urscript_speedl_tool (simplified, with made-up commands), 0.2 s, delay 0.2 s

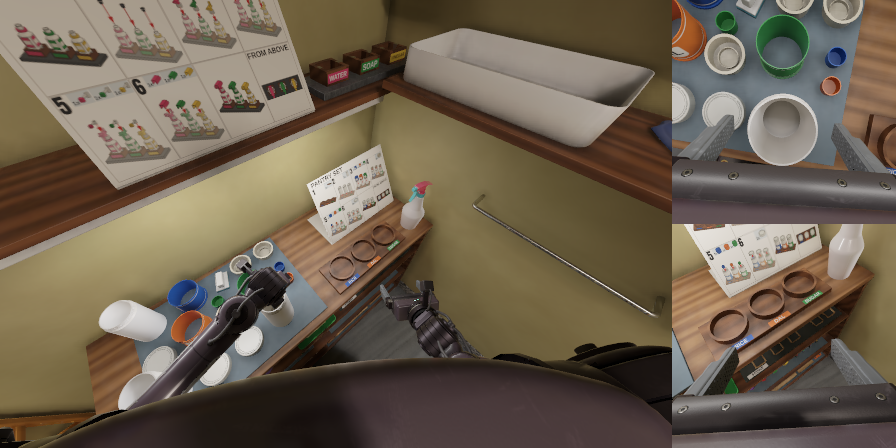R 198 663 261, -9 62 78, 99 0 12, 104. L -202 669 238, -25 94 24, 69 0 72, 110. Base. Head -7 53. Camera 1649, 0 80 61, 100 0 0

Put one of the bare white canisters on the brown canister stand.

right: speedl(in_tool([0.000, 0.000, 0.000, 0.00, 0.00, 0.00]), a=5)
right: rq_move(14)
left: speedl(in_tool([-0.039, 0.003, 0.101, 0.00, 0.00, 0.00]), a=5)
left: rq_move(1)
set_base([0.000, 0.000, 0.00])
set_head([0.00, 0.00])
